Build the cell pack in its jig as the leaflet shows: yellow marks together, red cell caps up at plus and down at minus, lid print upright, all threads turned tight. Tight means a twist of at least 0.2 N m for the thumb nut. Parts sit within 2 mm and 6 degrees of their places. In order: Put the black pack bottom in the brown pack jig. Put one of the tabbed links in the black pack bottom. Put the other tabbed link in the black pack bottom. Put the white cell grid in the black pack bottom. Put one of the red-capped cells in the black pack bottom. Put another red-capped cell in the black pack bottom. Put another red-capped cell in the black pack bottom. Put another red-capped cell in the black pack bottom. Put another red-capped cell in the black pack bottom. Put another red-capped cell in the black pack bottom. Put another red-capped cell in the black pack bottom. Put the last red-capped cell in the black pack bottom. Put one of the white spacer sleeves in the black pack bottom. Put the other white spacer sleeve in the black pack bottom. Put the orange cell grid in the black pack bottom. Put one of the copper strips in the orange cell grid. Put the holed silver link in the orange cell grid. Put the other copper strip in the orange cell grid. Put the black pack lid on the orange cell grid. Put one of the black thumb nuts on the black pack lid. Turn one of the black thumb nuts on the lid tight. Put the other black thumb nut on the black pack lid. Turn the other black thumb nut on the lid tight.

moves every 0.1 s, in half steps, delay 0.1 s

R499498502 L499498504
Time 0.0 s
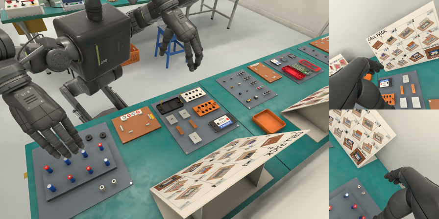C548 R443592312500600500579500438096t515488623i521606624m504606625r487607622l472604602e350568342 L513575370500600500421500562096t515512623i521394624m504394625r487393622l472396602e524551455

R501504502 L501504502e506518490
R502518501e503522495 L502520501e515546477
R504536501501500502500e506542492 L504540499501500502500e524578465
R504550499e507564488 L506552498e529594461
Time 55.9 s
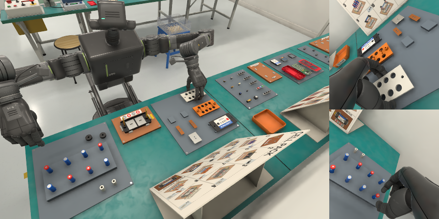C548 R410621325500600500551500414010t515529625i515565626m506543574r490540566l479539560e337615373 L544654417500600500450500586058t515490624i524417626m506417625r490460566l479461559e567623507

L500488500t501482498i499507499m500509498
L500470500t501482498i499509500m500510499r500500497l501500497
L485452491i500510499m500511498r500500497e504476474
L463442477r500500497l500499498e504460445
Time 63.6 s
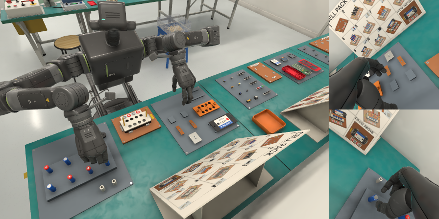C548 R456638320500600500551500414010t515529625i515565626m506543574r490540566l479539560e368610357 L529631392501600501450500586073t515497624i524409625m506409625r490459566l479461560e564604475

L602470548500498500500
L602472548e513524573
L604474547500500500500e508520570
R498496501 L596474543
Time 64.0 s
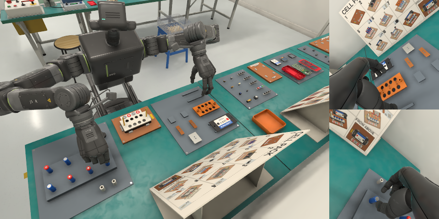C548 R456638320500600500551500414010t515529625i515565626m506543574r490540566l479539560e368610357 L546626400501600500449500586073t515497624i524409625m506409625r490459566l479461560e567608487

L585476540498500501500
L569484533
L552492524
L533496514
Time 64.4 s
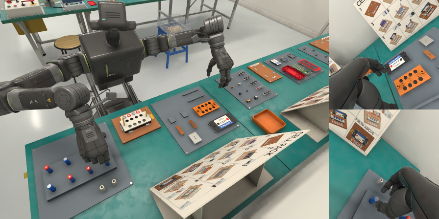C548 R456638320500600500551500414010t515529625i515565626m506543574r490540566l479539560e368610357 L566622408500600500449500586073t515497624i524409625m506409625r490459566l479461560e567612498

hold
hold
L496496501
hold
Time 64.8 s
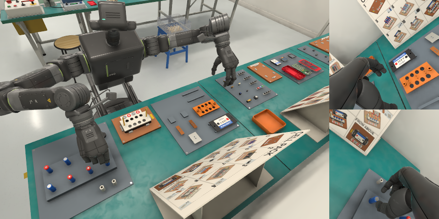C548 R456638320500600500551500414010t515529625i515565626m506543574r490540566l479539560e368610357 L569622410500600500449500586073t515497624i524409625m506409625r490459566l479461560e567612499

hold
hold
R498498501
R496498501 L496498499
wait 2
R498498501
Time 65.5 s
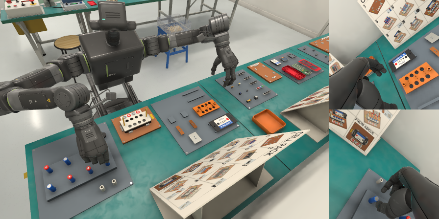C548 R456638320500600500551500414010t515529625i515565626m506543574r490540566l479539560e368610357 L568622409500600500449500586073t515497624i524409625m506409625r490459566l479461560e567612498

hold
R498500501 L499496502
R498510501
R498522501
R498526501
R498524501
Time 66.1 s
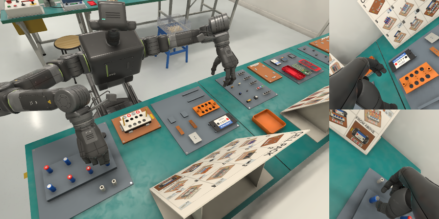C548 R456640320500600500551500414010t515529625i515565626m506543574r490540566l479539560e368611357 L568621409500600500449500586073t515497624i524409625m506409625r490459566l479461560e567612498

R499520502
R499516502
R499510502
hold
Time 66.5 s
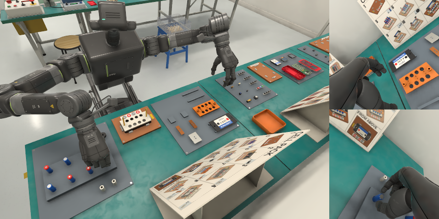C548 R456645320500600500551500414010t515529625i515565626m506543574r490540566l479539560e367614357 L568621409500600500449500586073t515497624i524409625m506409625r490459566l479461560e567612498

R498498501
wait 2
Rt500505500i501494500
hold
Rt500505500i501493500
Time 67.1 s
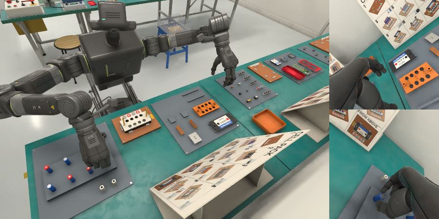C548 R456646320500600500551500414006t515531625i515562626m506543574r490540566l479539560e367614357 L568621409500600500449500586073t515497624i524409625m506409625r490459566l479461560e567612498

Rt500505500i500493500
Rt500504499i500495499
Rt501508497i501492496m500500498r500501498l500500498
Rt501512496i502488495m500500497r500500497l500500497
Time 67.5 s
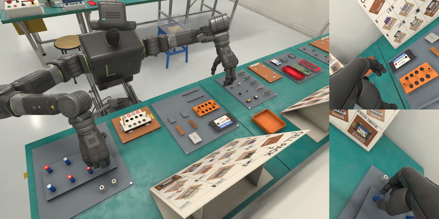C548 R456646320500600500551500414003t515533625i516558627m506543574r490540566l479539560e367614357 L568621409500600500449500586073t515497624i524409625m506409625r490459566l479461560e567612498

Rm500500497r500500497
R499488502t501513496m500500497r500500497l501500497
R499472502m500500497r500500497
R505458517m500500497r500500497l501501498
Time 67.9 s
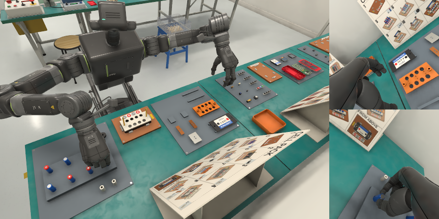C548 R456645320500600500551500414002t515534624i516558626m506543571r490540562l479539556e367614357 L568621409500600500449500586073t515497624i524409625m506409625r490459566l479461560e567612498

R514456544i502488496m500500497r500500497l500500498
R523458571e519472501
R529460585m500500497r500501497l500500498e527468501
R533464593e531464500
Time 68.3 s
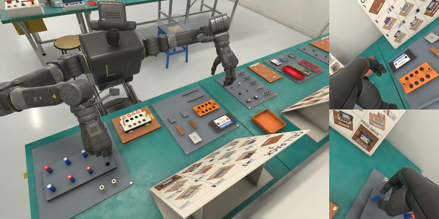C548 R459637329500600500551500414002t515534624i516558626m506544567r490540559l479539554e370608357 L568621409500600500449500586073t515497624i524409625m506409625r490459566l479461560e567612498

R534470597m500500497l500501498e535468501
R532480597e542470501
R531490595m500501498r499501499l500501499e542472501
R528506584 L498498501
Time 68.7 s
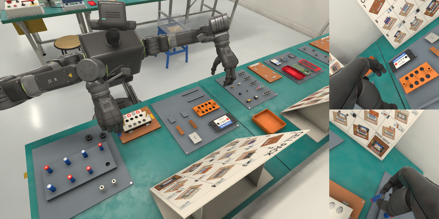C548 R466632348500600500551500414002t515534624i516558626m506544564r490541557l478541551e378602357 L568622409500600500449500586073t515497624i524409625m506409625r490459566l479461560e567612498

R523520571
R515532550r500502500l500501500
R507534527
R501526510
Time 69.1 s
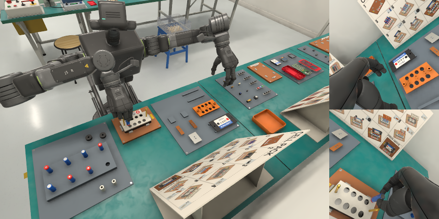C548 R470635360500600500551500414003t515534624i516558626m506545563r490542556l478541551e383600357 L568622409500600500449500586073t515497624i524409625m506409625r490459566l479461560e567612498

hold
hold
hold
R498498501
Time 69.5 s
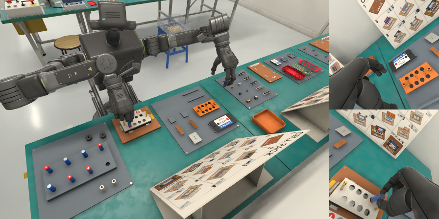C548 R471639361500600500551500414003t515534624i516558626m506545563r490543556l478542551e383602357 L568621409500600500449500586073t515497624i524409625m506409625r490459566l479461560e567612498

hold
R498500501
R498502501498500499500
R498504501
R498506499
R498506499
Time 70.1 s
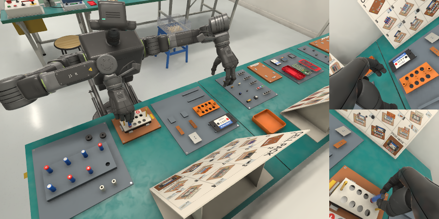C548 R471640361500600499551499414003t515534624i516558626m506545563r490543556l478542551e383602356 L568622409500600500449500586073t515497624i524409625m506409625r490459566l479461560e567612498

R498506499
hold
hold
hold
